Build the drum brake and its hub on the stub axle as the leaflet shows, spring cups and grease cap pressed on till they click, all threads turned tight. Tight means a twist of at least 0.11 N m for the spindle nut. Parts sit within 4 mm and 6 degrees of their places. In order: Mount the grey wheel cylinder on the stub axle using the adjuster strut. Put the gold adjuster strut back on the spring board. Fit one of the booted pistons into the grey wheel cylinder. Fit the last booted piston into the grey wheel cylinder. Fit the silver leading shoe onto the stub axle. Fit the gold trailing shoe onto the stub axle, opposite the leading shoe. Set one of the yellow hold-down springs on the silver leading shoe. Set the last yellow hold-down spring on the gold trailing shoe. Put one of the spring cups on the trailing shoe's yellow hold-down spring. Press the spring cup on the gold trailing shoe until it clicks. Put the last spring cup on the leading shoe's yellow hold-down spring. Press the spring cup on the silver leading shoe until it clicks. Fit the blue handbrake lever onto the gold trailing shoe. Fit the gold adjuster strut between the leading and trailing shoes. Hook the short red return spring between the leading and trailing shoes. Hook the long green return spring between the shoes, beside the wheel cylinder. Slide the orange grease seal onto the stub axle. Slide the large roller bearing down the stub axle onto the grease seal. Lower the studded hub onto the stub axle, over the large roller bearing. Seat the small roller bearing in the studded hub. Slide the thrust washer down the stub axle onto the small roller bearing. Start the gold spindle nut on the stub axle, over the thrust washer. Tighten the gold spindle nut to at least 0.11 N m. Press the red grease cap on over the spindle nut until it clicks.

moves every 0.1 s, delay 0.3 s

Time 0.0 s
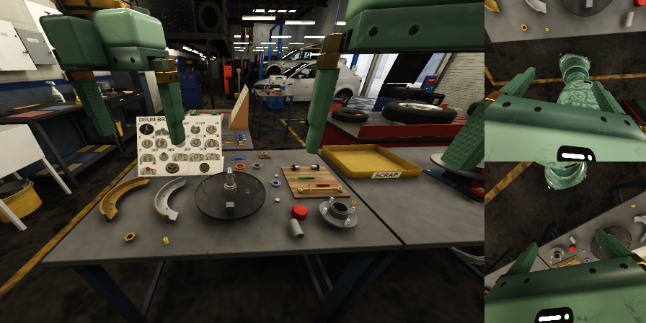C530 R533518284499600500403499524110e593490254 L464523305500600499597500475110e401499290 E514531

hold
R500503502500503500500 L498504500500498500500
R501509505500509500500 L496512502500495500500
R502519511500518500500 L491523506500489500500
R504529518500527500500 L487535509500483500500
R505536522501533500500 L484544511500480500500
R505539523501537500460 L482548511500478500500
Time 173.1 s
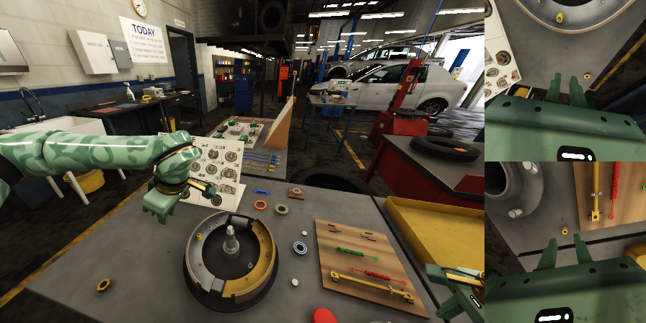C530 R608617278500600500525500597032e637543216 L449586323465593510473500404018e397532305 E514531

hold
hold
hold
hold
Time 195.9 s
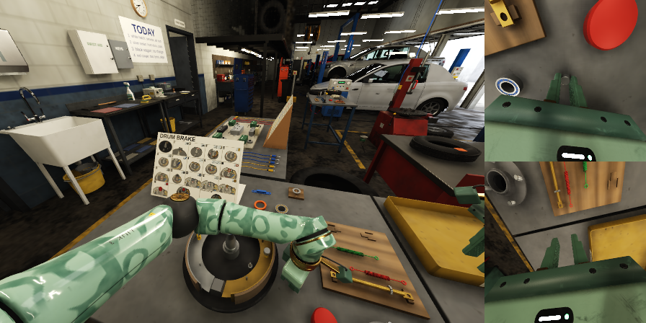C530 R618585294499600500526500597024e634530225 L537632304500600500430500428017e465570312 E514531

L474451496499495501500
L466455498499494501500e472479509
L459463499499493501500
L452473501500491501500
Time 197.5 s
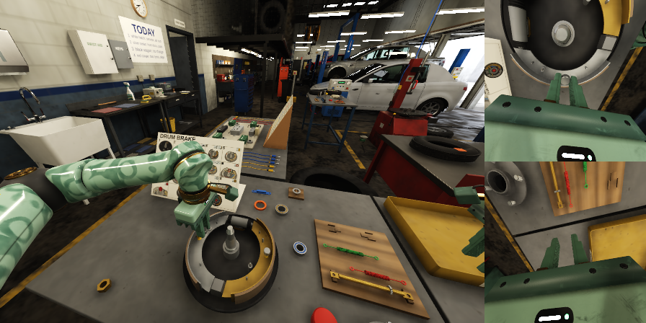C530 R618585295499600500526500597024e635530225 L473600322501600499469500405017e401552308 E514531

hold
hold
L500500499
hold
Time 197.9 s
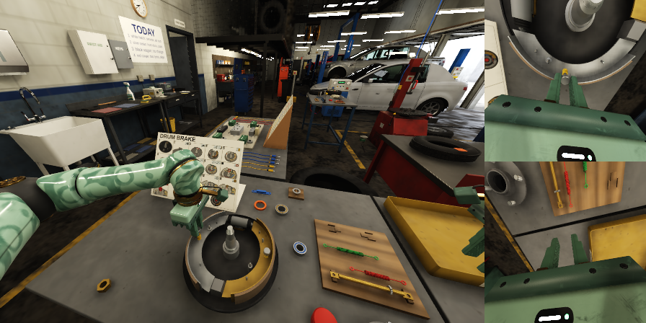C530 R618585295499600500526500597024e634530225 L467606327500600500474500403017e397555306 E514531

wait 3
L500500500
L500502500
L500506500
L500508499
L500508499
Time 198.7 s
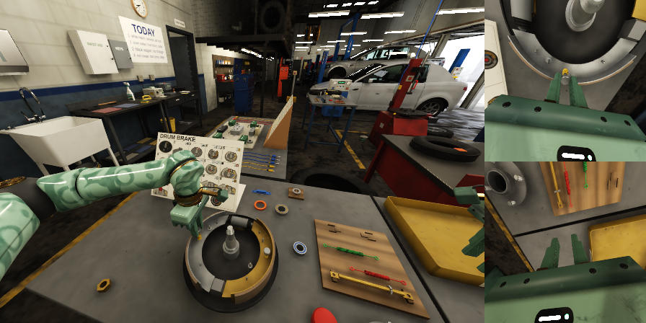C530 R618585295500600500526500597024e634530225 L467607327500600500474500404017e397555306 E514531

L499506500
L499503500
L500501500
hold
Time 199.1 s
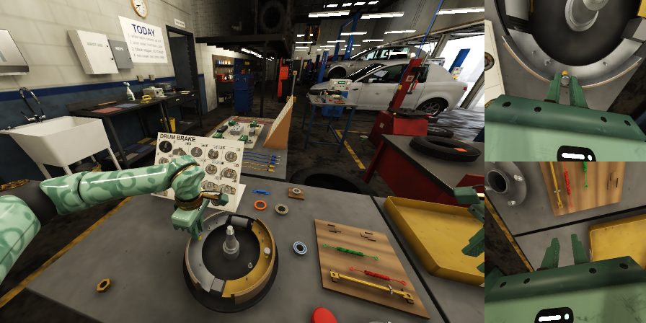C530 R618585295500600500526500597024e634530225 L467610327500600500474500404017e398557306 E514531

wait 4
L500501500500500500510
L500501500500500500508
hold
hold
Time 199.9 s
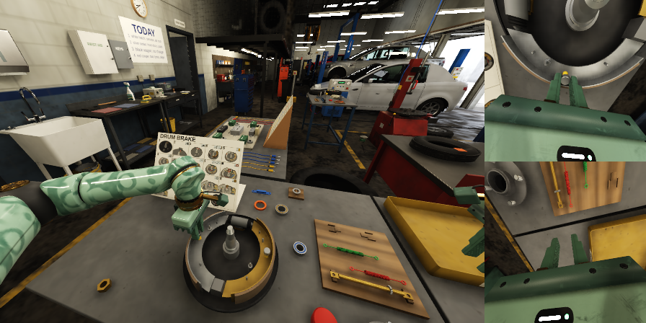C530 R618585295500600500526500597024e634530225 L467610327500600500474500404017e397557306 E514531

L500495499
L500489499
L500488499
hold
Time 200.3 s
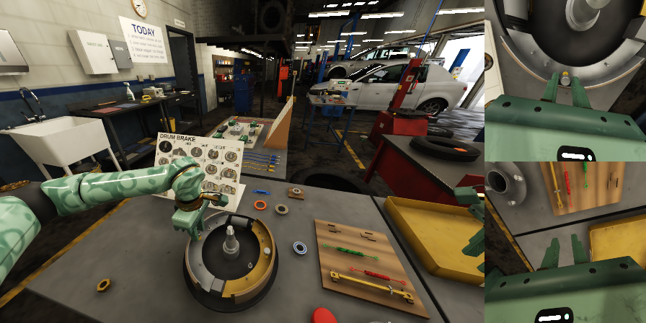C530 R618585295500600500526500597024e634530225 L467611327500600500474500404025e398557306 E514531

hold
L499500500500500501481
hold
L500499500500500500500
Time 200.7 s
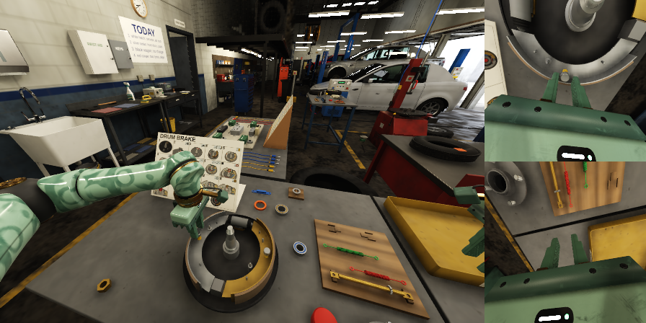C530 R618585295500600500526500597024e634530225 L467607327500600500474500403025e397555306 E514531

hold
L500500499
L500502499
L500504500
L500506500
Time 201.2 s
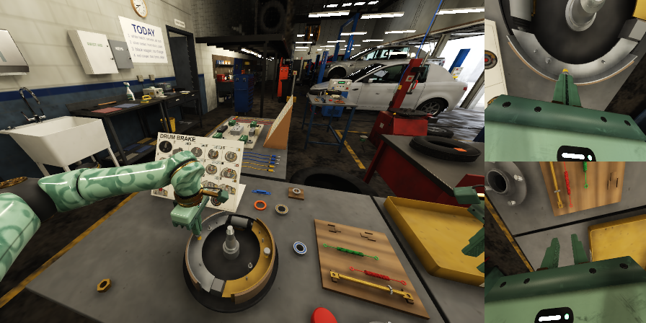C530 R618585295500600500526500597024e634530225 L467607327500600500474500404002e398555306 E514531

L500507500
L499509500
L499510500
L499504500
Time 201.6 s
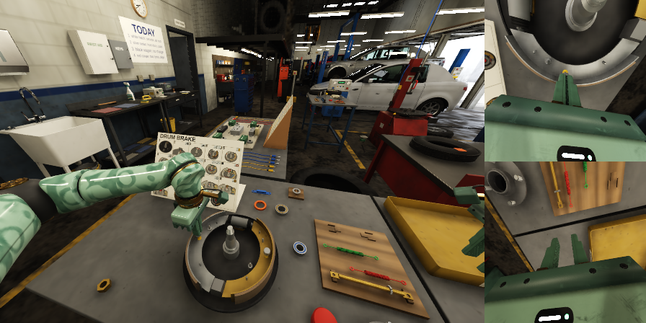C530 R618585295500600500526500597024e634530225 L467608327500600500474500403002e398556306 E514531

L500497500499500500524
L500496500
hold
hold
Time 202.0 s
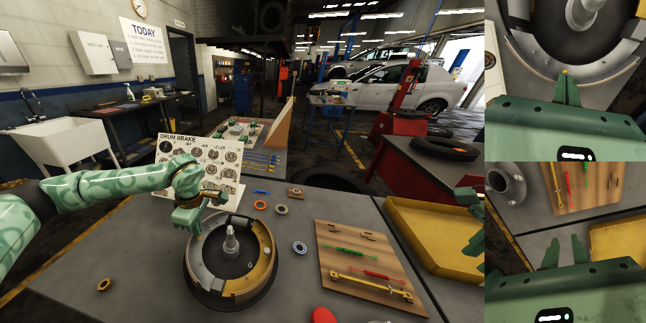C530 R618585295499600500526500597024e634530225 L467608327500600500474500403002e398556306 E514531

hold
L499505500
L499509499
L500507499
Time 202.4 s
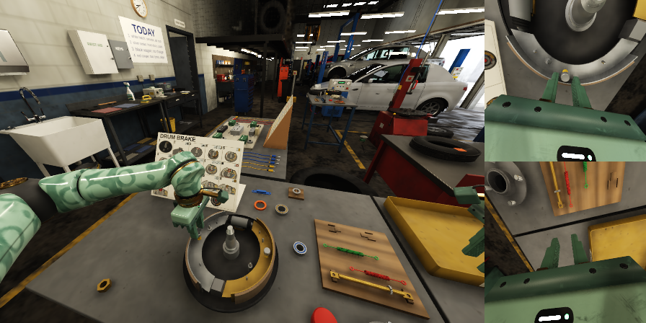C530 R618585295500600500526500597024e634530225 L467607327500600500474500403026e398556306 E514531

hold
hold
L500499500500500500483
hold
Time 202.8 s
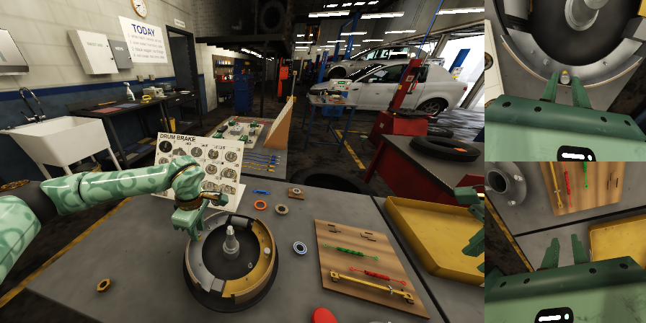C530 R618585295500600500526500597024e635530225 L467610327500600499474499403026e398557306 E514531

hold
hold
hold
hold
